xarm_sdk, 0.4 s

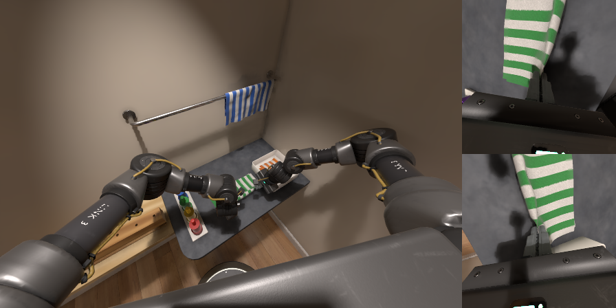R 502 -235 39, 26 28 -92, 88 33 35, 2. L 433 -54 39, 39 -4 -92, -87 -33 -36, 2. Base. Head -11 49. Camera 127 -16 772, 65 -13 -75, -20 -98 0
right.set_servo_cartesian([502.2, -235.4, 39.5, 159.3, -9.3, 114.3])
right.set_gripper_position(19)
left.set_servo_cartesian([432.8, -53.8, 39.2, -158.8, -9.4, -72.9])
left.set_gripper_position(17)
base.move(0.0, 0.0, 0.0)
head.move(-11.4, 48.8)

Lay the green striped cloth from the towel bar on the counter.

right.set_servo_cartesian([486.6, -241.0, 24.2, 158.9, -9.0, 114.4])
right.set_gripper_position(40)
left.set_servo_cartesian([417.7, -59.7, 24.3, -158.7, -9.5, -72.9])
left.set_gripper_position(0)
